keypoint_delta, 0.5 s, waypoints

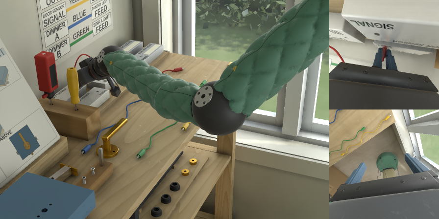R 279 454 1655, 0 100 0, 66 0 75, 110. L -291 737 1548, -64 57 52, -63 0 -77, 11. Camera 795, -1 48 88, 100 2 0

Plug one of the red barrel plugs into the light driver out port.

R499500501 L499497501507502507493501490
